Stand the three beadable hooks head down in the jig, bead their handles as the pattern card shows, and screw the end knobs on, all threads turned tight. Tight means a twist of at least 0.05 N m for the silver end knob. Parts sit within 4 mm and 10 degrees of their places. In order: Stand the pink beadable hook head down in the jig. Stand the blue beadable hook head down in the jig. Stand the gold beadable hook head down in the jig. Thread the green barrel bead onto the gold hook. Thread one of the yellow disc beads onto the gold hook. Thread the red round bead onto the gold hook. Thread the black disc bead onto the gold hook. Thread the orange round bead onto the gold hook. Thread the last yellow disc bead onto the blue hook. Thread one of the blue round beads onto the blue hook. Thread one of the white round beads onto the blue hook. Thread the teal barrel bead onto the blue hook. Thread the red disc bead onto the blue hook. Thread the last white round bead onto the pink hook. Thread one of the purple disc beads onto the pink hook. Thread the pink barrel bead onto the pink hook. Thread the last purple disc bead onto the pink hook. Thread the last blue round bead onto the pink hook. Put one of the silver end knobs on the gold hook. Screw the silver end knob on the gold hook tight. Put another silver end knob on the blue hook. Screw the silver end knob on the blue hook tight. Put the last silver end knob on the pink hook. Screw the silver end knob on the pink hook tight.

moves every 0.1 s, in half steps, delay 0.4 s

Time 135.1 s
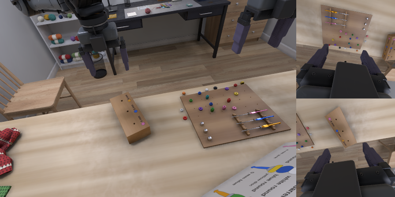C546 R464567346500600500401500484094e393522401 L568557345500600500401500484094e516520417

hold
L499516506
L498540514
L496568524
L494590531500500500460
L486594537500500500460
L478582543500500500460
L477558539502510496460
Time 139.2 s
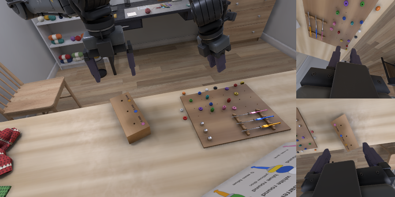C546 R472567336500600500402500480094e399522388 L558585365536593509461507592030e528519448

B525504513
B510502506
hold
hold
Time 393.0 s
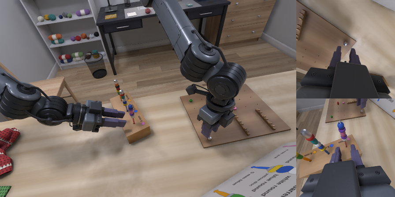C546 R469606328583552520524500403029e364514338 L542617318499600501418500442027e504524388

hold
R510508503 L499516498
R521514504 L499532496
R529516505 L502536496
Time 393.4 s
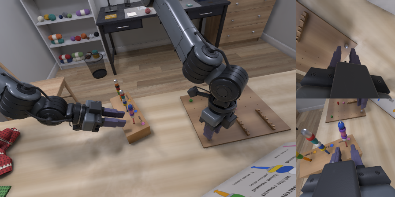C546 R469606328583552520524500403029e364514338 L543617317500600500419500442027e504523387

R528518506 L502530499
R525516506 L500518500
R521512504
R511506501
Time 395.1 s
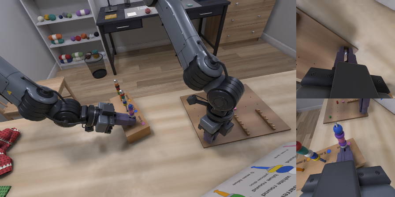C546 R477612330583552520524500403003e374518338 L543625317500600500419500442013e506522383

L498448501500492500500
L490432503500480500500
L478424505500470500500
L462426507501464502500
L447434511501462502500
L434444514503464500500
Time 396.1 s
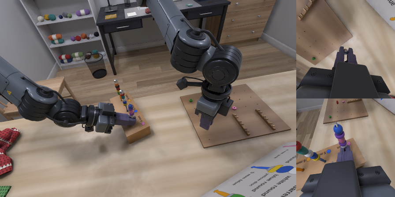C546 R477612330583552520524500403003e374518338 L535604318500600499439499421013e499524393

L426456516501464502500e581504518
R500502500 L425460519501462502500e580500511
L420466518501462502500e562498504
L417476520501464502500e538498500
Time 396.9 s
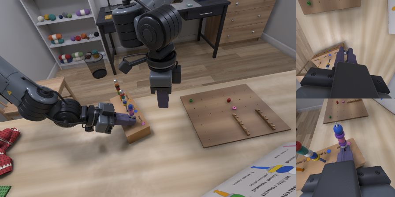C546 R477612330583552520524500403003e374518338 L502584324501600500491500400013e518526401

L447506511498482501500e480502501
L472504507500490500500e488502502
L491502502e496500501
Le498500501
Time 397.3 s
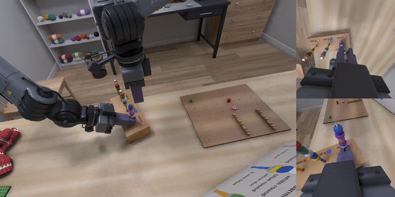C546 R477612330583552520524500403003e374518338 L483582329500600500519500402013e518525401

hold
hold
L503512500
L506522501
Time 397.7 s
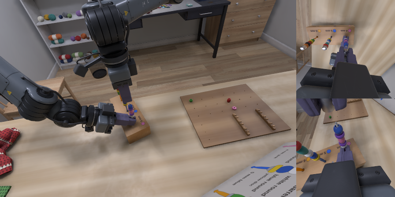C546 R477612330583552520524500403003e374518338 L476583330500600500528500404013e516526401

L501522502
L500516500
L500514500
L499510498
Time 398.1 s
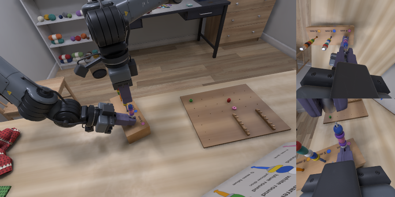C546 R477612330583552520524500403003e374518338 L477584330500600500527500404013e514526402

hold
hold
hold
L500500500501544502500
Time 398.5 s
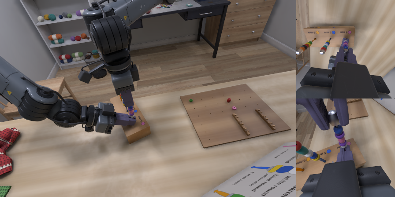C546 R477612330583552520524500403003e374518338 L477588330500600500528500404013e509526404

L500500500500590500500
L500500500500604500500
L498500501500604500500
L500500500500604500500
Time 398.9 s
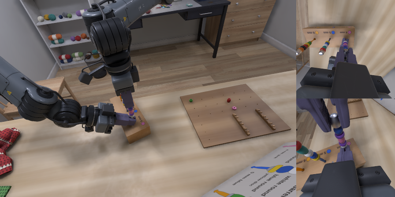C546 R477612330583552520524500403003e374518338 L477589330500600500527500404013e508526405

L500500500500604500500
L500500500500602500500
L500500500500604500500
L500500500502604499500
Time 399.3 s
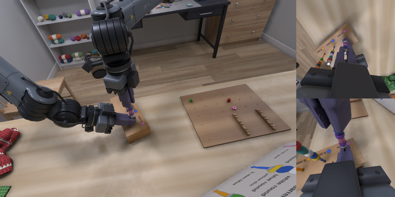C546 R477612330583552520524500403003e374518338 L477589330500600500455500411013e511526409

L500500500502604499500
L500500500500604500500
L500500500499604498500
L500500500499604498500
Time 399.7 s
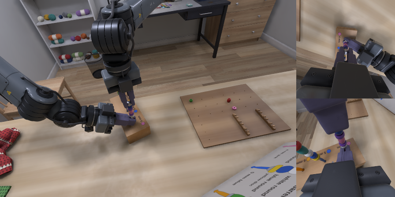C546 R477612330583552520524500403003e374518338 L477589330499600500405499470013e512526412

L500500500500604500500
L500500500500602500500
L500500500500604500500
L500500500500604500500
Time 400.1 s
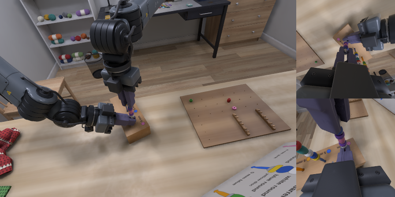C546 R477612330583552520524500403003e374518338 L476589330500600500412500548013e512526413

L500500500499604498500
L500500500500604500500
L500500500500604500500
L500500500500602500500
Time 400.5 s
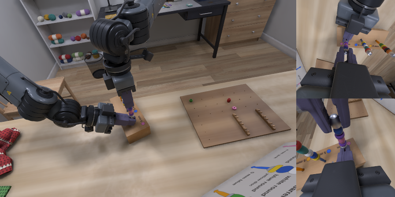C546 R477612330583552520524500403003e374518338 L476589330500600500474500597013e511526412

L500500500500602500500
L500500500500604500500
L500500500500604500500
L500500500500604500500e496500482
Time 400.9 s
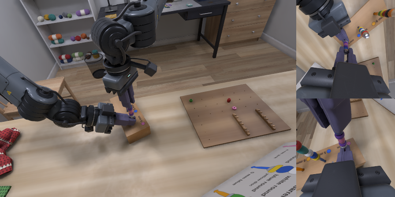C546 R477612330583552520524500403003e374518338 L476589330500600500552500586013e510526409

L500500500500604500500e498500494
L500500500500604500500e500500500
L500500500500604500500e502500499
L500500500500604500500e502500496
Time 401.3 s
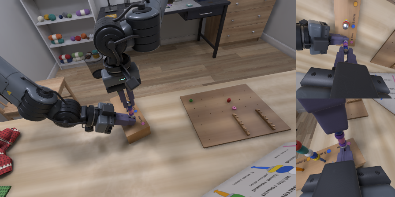C546 R477612330583552520524500403003e374518338 L476589330500600500597500523013e509526403

L500500500500598500510
L501500502500560500500
L500500500500520500500
hold
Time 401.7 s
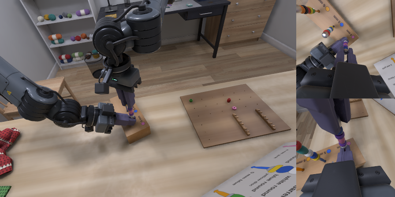C546 R477612330583552520524500403003e374518338 L477589330500600500584500446013e509526403

L500500500
hold
L500500500500492500500
L500500500500454500500
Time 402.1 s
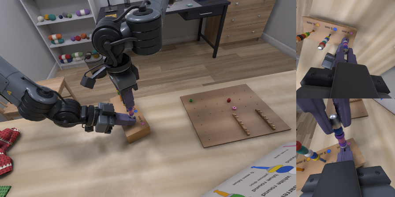C546 R477612330583552520524500403003e374517338 L477589330500600500550500413018e509526400

L501500502500414500500
L501500502500396500500
L500500500500394500500
L500500500500394500500
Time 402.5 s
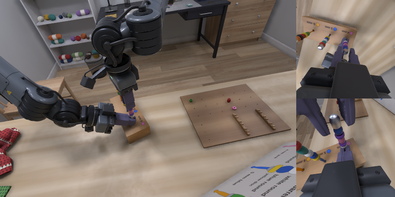C546 R477612330583552520524500403003e374518338 L477589330500600500552500415023e509526400

L500500500500394500500
L500500500499394498500
L500500500499394498500
L501500502500394500500
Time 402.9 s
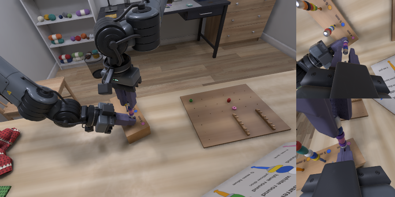C546 R477612330583552520524500403003e374517338 L477589330500600501596500471023e509526406

L500500500500394500500
L500500500500394500500
L500500500500394500500
L500500500500394500500
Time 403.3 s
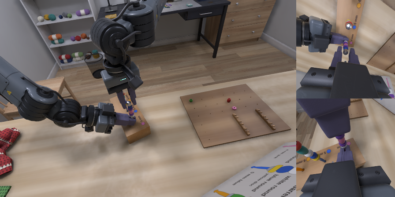C546 R477612330583552520524500403003e374518338 L477589330500600500586500551023e511526410

L500500500500396500500
L500500500500396500500
L500500500500394500500
L500500500502394499500
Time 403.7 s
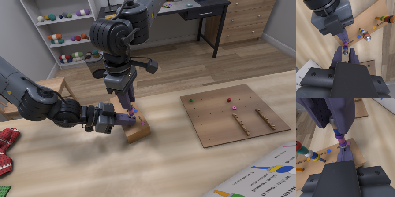C546 R477612330583552520524500403003e374517338 L477589330500600500521500598023e511526413

L500500500502394499500
L500500500500394500500
L500500500500394500500e496502482
L500500500500394500500
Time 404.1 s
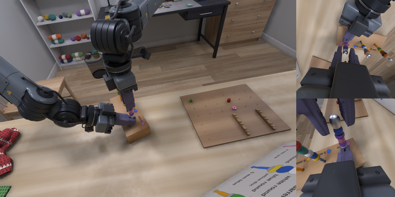C546 R477612330583552520524500403003e374518338 L477589330499600500444500583023e512526413

L500500500500394500500
L501500502502394499500
L500500500502394499500
L499500498500396500500
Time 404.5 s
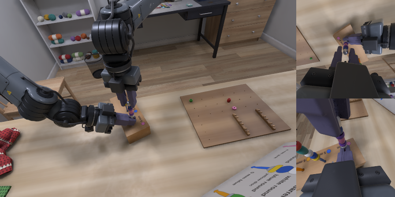C546 R477612330583552520524500403003e374518338 L477589330500600500401500515023e511526411

L500500500500402500500
L500500500500440500500
L500500500502480499500
hold
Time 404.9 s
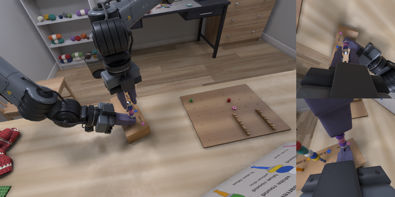C546 R477612330583552520524500403003e374518338 L477589330500600500422500438023e509526407

L503500500500502500477
hold
L500500500500500500500
hold
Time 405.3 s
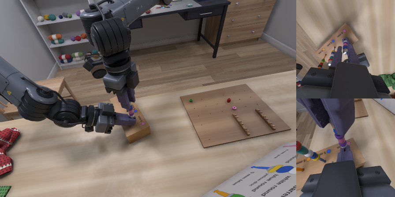C546 R477612330583552520524500403003e374518338 L476589330500600500459500409023e507526404

hold
hold
hold
hold
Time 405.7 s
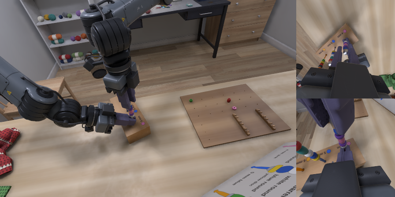C546 R477612330583552520524500403003e374518338 L477589330500600500459500409023e507526404

L500500500500546500500
L500500500500592500500
L498500501500606500500
L498500501500606500500
L500500500500606500500
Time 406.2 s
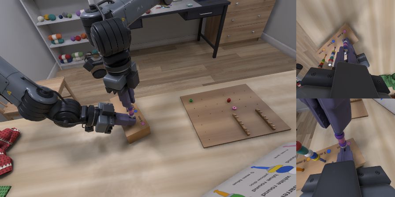C546 R477612330583552520524500403003e374518338 L477589330500600500459500409013e507526404

L500500500500606500500
L500500500500606500500
L501500502500606500500
L501500502500606500500
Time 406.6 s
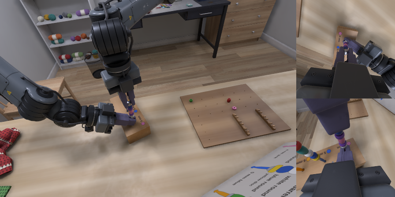C546 R477612330583552520524500403003e374518338 L477589330500600500408500462013e510526408

L501500502500606500500
L500500500500606500500
R500500500500500500500 L500500500500606500500
L500500500499606498500
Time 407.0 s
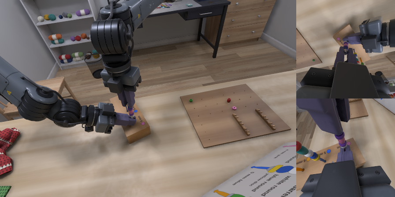C546 R477612330583552520524500403003e374518338 L476589330500600500409500542013e512526412

L500500500499606498500
L500500500500606500500
L500500500500604500500
L500500500500606500500
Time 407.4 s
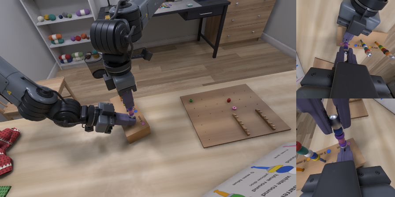C546 R477612330583552520524500403003e374518338 L476589330500600500469500595013e512526413

L502500499500606500500
L502500499500606500500e498500491
L500500500499606498500
L500500500499606498500
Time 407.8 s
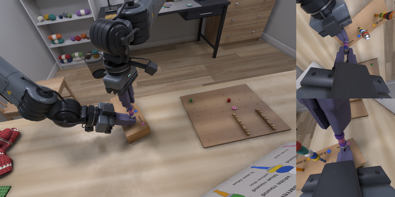C546 R477612330583552520524500403003e374518338 L476589330500600500548500588013e511526412

L502500499500606500500
L500500500500606500500
L500500500500606500500
L499500498500606500500
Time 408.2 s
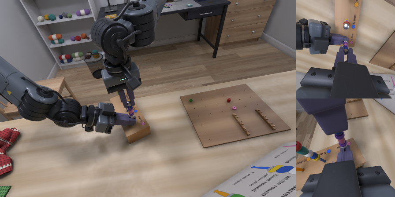C546 R477612330583552520524500403003e374518338 L476589330500600500597500525013e511526410

L499500498500598500510
L500500500500560500500
hold
hold
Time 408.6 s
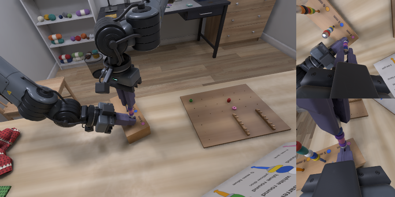C546 R477612330583552520524500403003e374518338 L477589330500600500584500446013e510526405

hold
hold
L500500500500492500500
L500500500500456500500
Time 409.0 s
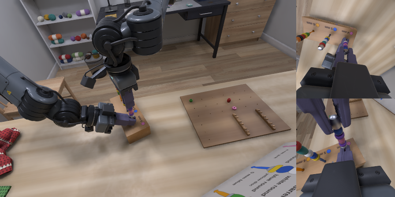C546 R477612330583552520524500403003e374518338 L477589330500600500550500413013e509526400

L500500500500414500500
L500500500500396500500
L500502500500394500500
L502500499500394500500
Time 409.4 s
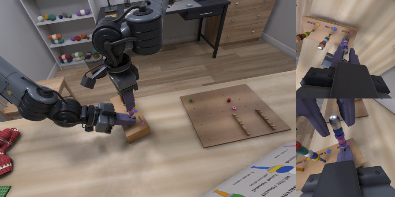C546 R477612330583552520524500403003e374518338 L477589330500600500552500415023e509526401

L501500502500394500500
L500500500500394500500
L500500500500394500500
L500500500500394500500
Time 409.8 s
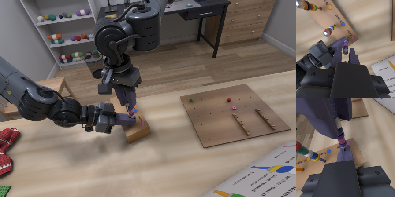C546 R477612330583552520524500403003e374518338 L476589330500600500596500471023e509526406

L500500500500394500500
L500500500499394498500
L500500500499394498500
L500500500500396500500
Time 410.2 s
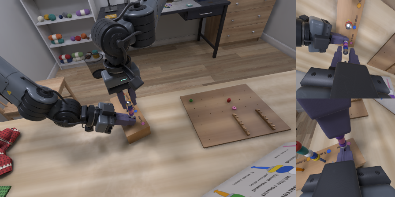C546 R477612330583552520524500403003e374518338 L477589330500600500586500551023e510526410

L500500500501396502500
L500500500500394500500
L500500500502394499500
L500500500500394500500
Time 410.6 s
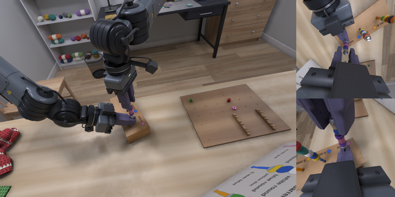C546 R477612330583552520524500403003e374518338 L477589330500600500521500598023e512526412

L500500500500394500500
L500500500500394500500
L500500500500394500500e493502482
L500500500500394500500
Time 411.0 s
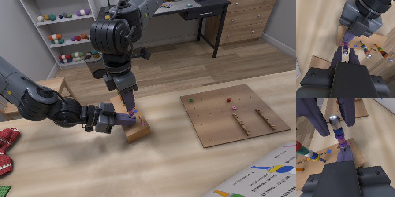C546 R477612330583552520524500403003e374518338 L477589330500600500444500583023e512526413

L500498500500394500500
L500500500502396499500
L500500500502394499500
L500500500500394500500
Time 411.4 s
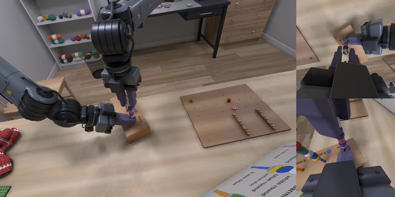C546 R477612330583552520524500403003e374518338 L477589330500600500401500515023e511526411

L500500500500402500500
L500500500500440500500
L500500500500480500500
hold
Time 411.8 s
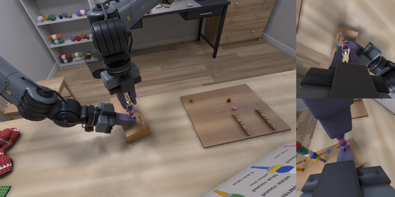C546 R477612330583552520524500403003e374518338 L476589330500600500422500438023e509526406

L500500500500502500477
hold
hold
hold
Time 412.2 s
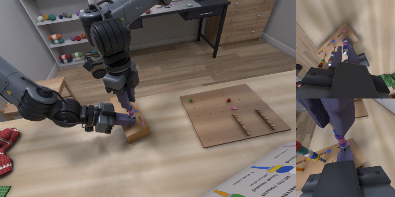C546 R477612330583552520524500403003e374518338 L477589330500600500459500409023e506526404

hold
hold
hold
hold
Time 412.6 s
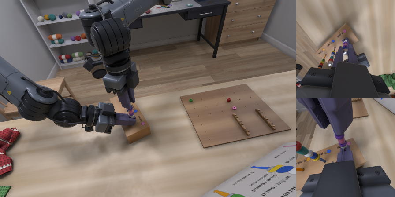C546 R477612330583552520524500403003e374518338 L476589330500600500459500409014e507526404

L500500500500544500500
L500500500500590500500
L501500502500606500500
L500500500500608500500
L500500500500608500500
L500500500499606498500
